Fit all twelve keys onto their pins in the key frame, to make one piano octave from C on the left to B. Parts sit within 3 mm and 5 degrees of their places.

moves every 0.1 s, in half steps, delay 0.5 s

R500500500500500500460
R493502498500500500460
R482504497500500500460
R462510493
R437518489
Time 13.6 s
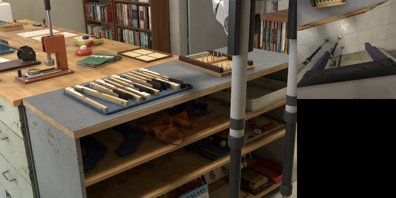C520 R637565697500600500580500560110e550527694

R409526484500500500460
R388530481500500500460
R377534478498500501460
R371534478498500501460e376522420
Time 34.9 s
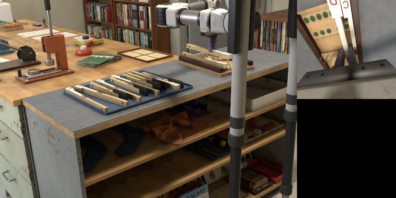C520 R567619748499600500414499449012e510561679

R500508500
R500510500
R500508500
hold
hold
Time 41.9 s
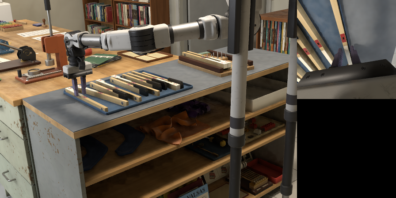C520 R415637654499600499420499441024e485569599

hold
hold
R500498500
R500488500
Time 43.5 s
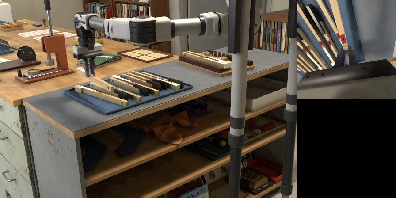C520 R432617665499600499411499454012e486560593

R617502573502590499500
R619500571500592497500
R617500570499592498500e491508559
R617500570500590500500
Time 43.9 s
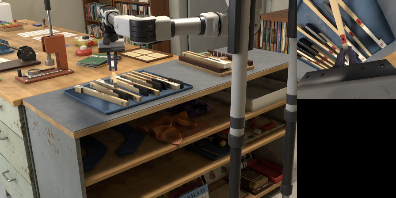C520 R455617679499600499400499504012e485560595

R616500571500590500500
R616500571499590498500
R617500573499590498500
R617500570502590499500
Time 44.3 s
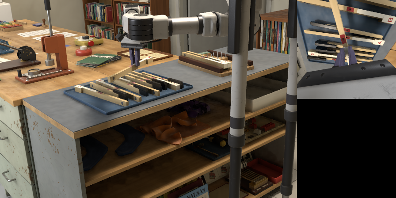C520 R479617694499600500422500563012e484560604

R617500570502590499500
R617498570500590500500
R616500571500588500500e528504611
R616500571500586500500e535508610
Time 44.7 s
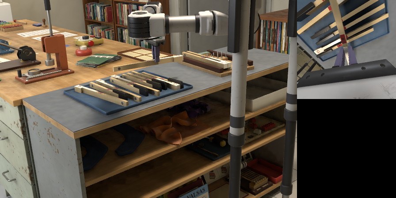C520 R502617708500600499475500597012e483560621

R616500571502580499500
R616498571502568499500
R615500570501556502500
R615500570501542502500
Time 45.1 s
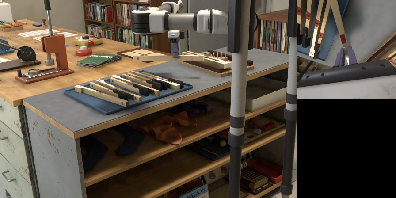C520 R526617723500600499537501593012e487560642

R612500567503530500500
R598504560502518499500
R579508548
R552512532
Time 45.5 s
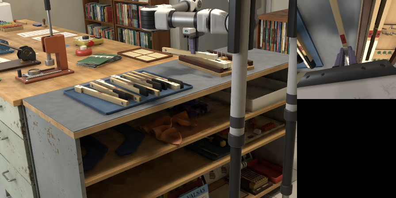C520 R549617737500600499577501564012e498560664

R529512517
R509510508
R503506503
hold
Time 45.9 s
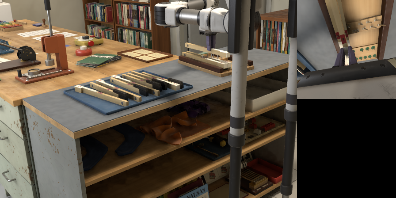C520 R570618749500600499586501551012e512560681

hold
hold
R499502498501502502500
R499504498
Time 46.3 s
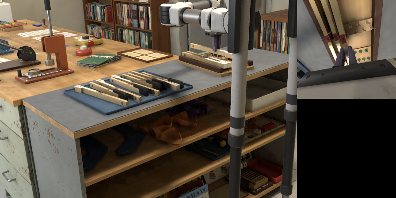C520 R573620751500600500586500551012e515561683

R500506500
R500506500
R500508500
R500510500
R500508500
